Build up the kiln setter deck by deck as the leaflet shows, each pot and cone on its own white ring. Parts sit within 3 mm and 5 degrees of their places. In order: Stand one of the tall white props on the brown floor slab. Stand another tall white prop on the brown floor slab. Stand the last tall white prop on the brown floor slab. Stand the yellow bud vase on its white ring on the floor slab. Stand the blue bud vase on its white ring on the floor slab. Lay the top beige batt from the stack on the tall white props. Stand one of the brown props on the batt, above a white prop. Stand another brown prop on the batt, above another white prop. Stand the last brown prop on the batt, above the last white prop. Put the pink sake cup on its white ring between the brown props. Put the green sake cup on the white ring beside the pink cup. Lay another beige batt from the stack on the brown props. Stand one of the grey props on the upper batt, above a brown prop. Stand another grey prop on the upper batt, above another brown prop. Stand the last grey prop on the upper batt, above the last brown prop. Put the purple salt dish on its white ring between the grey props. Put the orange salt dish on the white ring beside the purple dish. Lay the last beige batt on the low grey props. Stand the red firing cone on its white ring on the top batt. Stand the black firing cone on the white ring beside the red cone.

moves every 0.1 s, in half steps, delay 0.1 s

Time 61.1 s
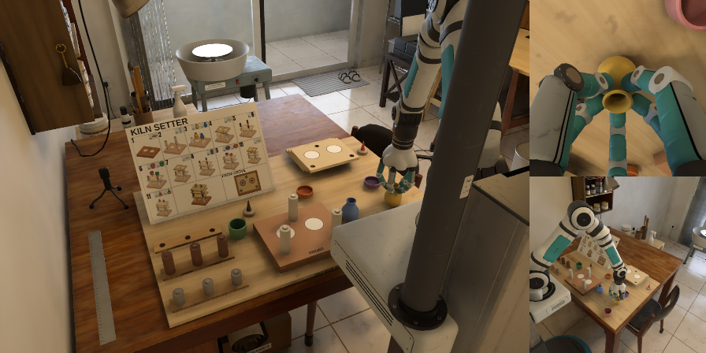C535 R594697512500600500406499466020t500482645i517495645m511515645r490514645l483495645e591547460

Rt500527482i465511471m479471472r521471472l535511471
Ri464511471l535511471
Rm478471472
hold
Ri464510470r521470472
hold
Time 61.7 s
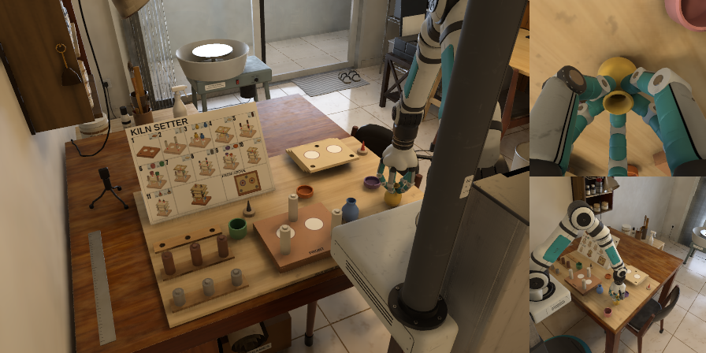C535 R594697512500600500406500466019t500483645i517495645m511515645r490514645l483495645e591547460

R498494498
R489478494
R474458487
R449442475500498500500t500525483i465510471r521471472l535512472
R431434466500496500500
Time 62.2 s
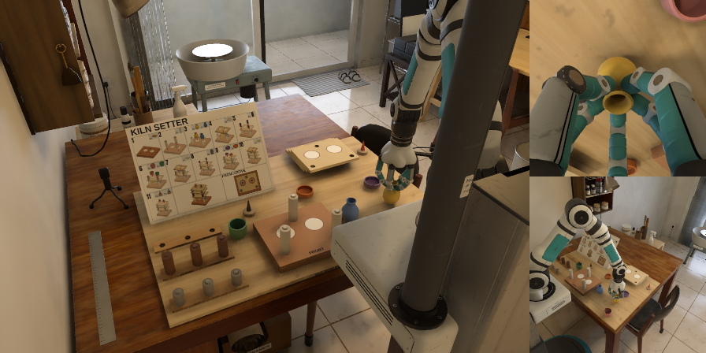C535 R590691511500600500406500466019t500483645i517495645m511515645r490514645l483495645e587542453

R419432462500496500500
R416436459498496500500m479472473r520471473l534512472
R416440459498496500500
R413444461500494502500
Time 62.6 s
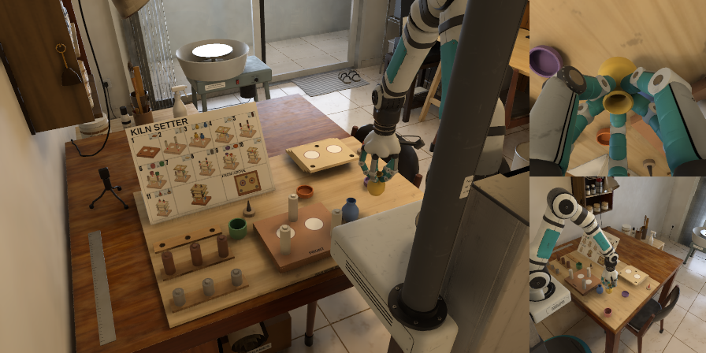C535 R572677503501600500407501463019t500483645i517495645m511515645r490514645l483495645e580534439

R412446458500494502500
R410448456498496502500i466510472r520472473
R410452456498496502500
R408456458500494502500
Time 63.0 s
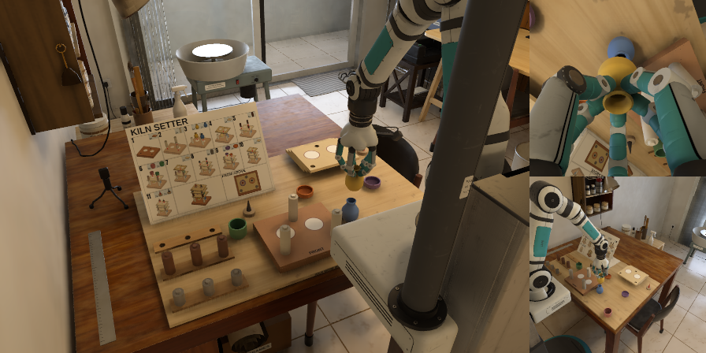C535 R553666494501600500408501460019t500483645i517495645m511515645r490514645l483495645e577529427

R406462455500494502500
R404466455498494502500
R402476455498496502500
R400488454500496502500
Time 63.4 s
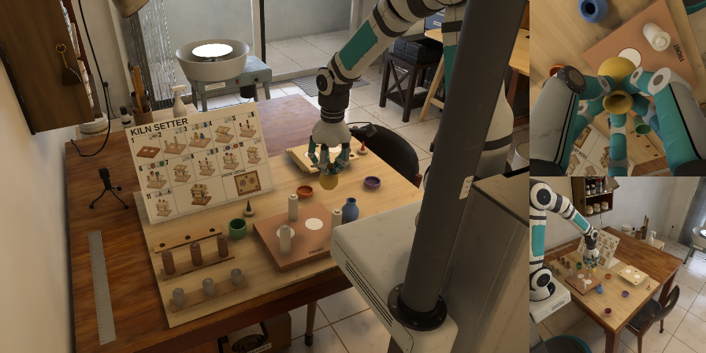C535 R533658485501600500410501456019t500483645i517495645m511515645r490514645l483495645e574528421

R404510455500496502500
R409532460500496502500t500524484i465510472m478473474l533512473
R428562467498496502500
R449582477498496502500
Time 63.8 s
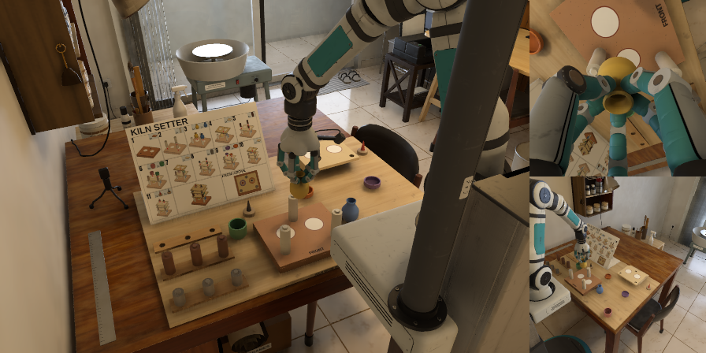C535 R513662476501600500411501454019t500483645i517495645m511515645r490514645l483495645e564531424

R474578487
R491562494500498502500
R500534498
hold
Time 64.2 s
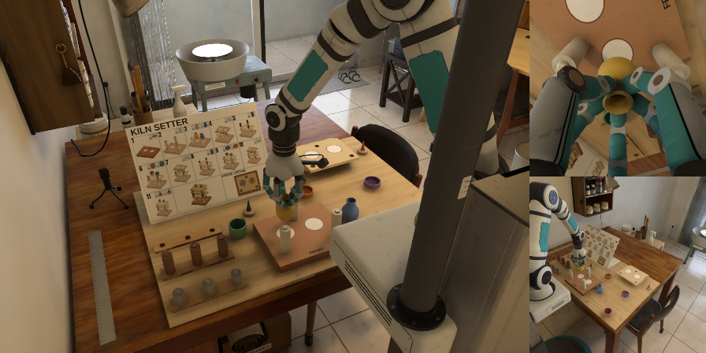C535 R507678473501600499412500452019t500483645i517495645m511515645r490514645l483495645e555536430

hold
R502498498
hold
hold
R504498501
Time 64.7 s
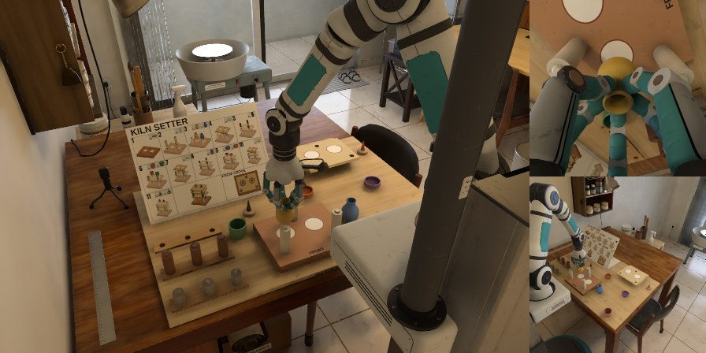C535 R507678473500600500412500452019t500483645i517495645m511515645r490514645l483495645e555536431

hold
hold
hold
R502522500
R502546500500500498500
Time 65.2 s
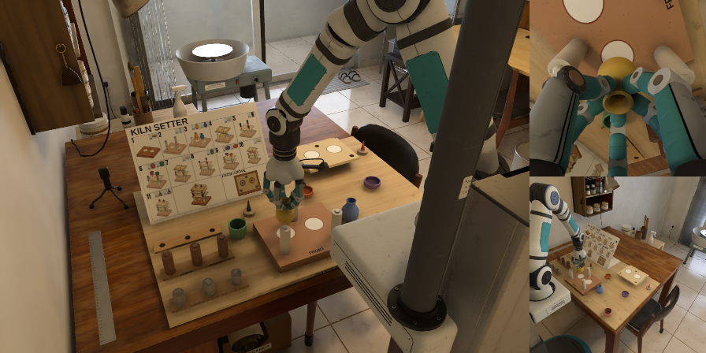C535 R507678474500600500412500452019t500483645i517495645m511515645r490514645l483495645e554537432

R502552500
R502542498
R504528499
R504518499t500519489i472508481m482479482r516478482l526510481
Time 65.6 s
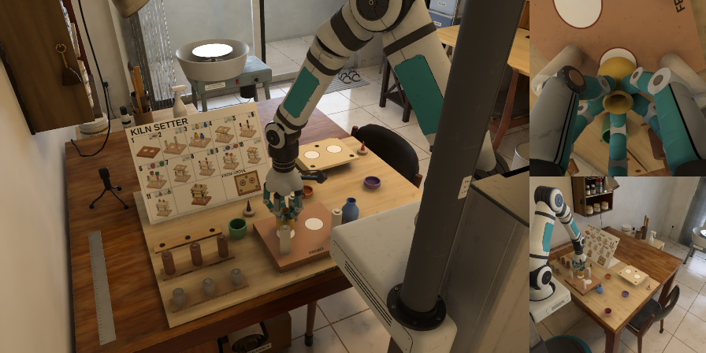C535 R507689474501600499412501452019t500483645i517495645m511515645r490514645l483495645e549542436

Rt500507497i490503495m493492495r506492495l510504495
Rt500499500i501500500m500500501r500500501l499500500
Rm501500500r500501500
Rm500500499r500500499
R502500498t500500499i500500499m500500499r500500499l500500499
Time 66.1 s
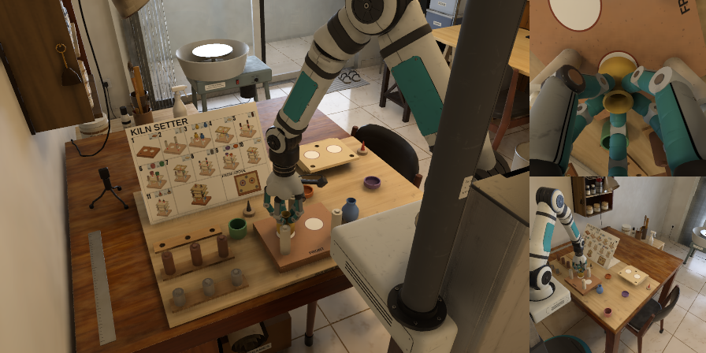C535 R507690474501600500412501452023t500481646i519495646m513516645r489516645l481494645e548542437

Rt500498499i502499499m501502499r498502499l498499499
Rt500492500i508497500m504507500r495507500l492497500
Rt500489501i509496501m505509501r493508501l490497501
Rt500493502m504506502r495506502l493498502
Rt500497501i503499501m502502501
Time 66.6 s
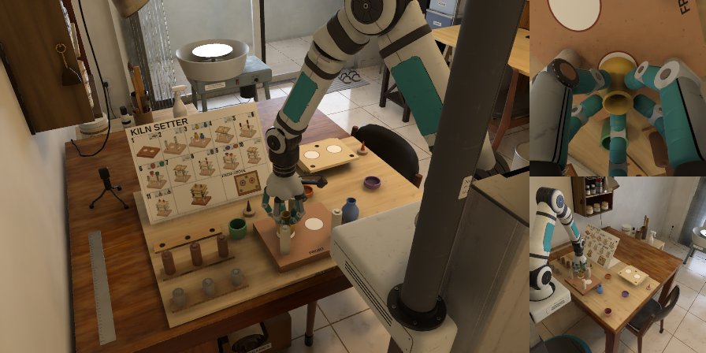C535 R507690474501600500412501452040t500472646i526492646m516523646r484522645l474492646e548542437

hold
hold
R506470501500502500500t500496500i503499500m502503500r498503500l497499500
R511442504500504500500
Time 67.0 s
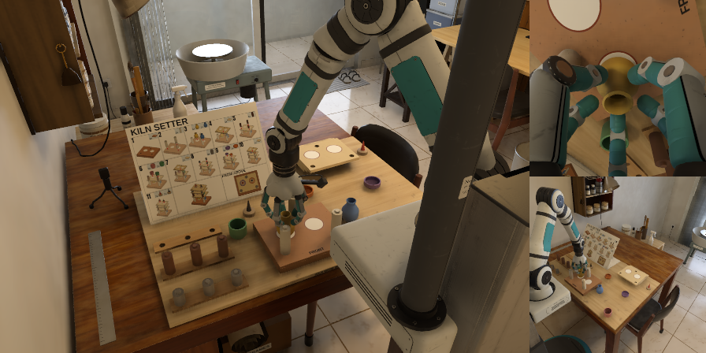C535 R507689474501600500412501452044t500470647i528491646m518524646r483524647l472491647e549541436

R529424511502506500500i503499500
R550424519500508500500
R571438526500508500500
R583458535500510500500
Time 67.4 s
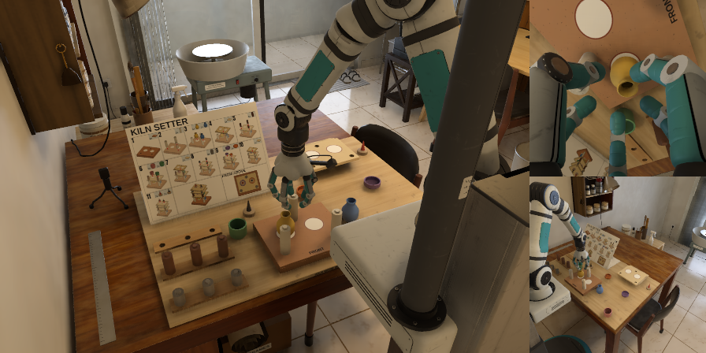C535 R517674478501600500410501457050t500467647i531490646m520527646r481526647l469490647e562533429

R591482538500512500500
R595496539500512500500
R597508539500510500500
R595516539500510500500
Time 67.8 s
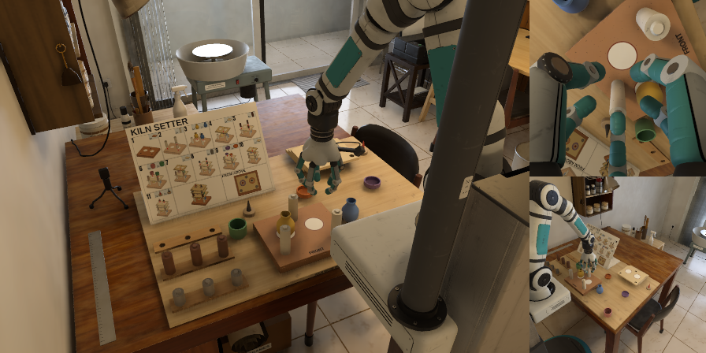C535 R536672486500600500406500465050t500467647i531490646m520527646r481526647l469490647e570532430

R593524538500510498500
R587526535502508498500
R570522528
R552518519500504500500
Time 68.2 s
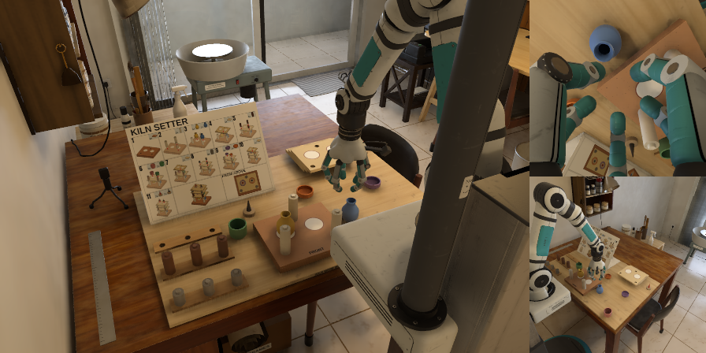C535 R554677494499600500405499470050t500467647i531490646m520527646r481526647l469490647e575533436

R529510511
hold
R502498500502500498500
R500498498
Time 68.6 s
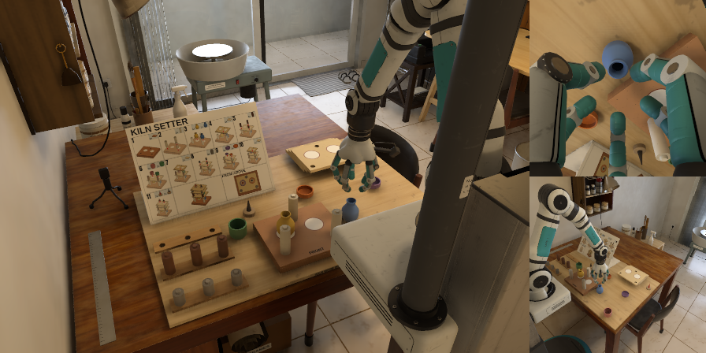C535 R557678495500600500404500471050t500467647i531490646m520527646r481526647l469490647e576534438

hold
R502504498
R500528498
R498556498
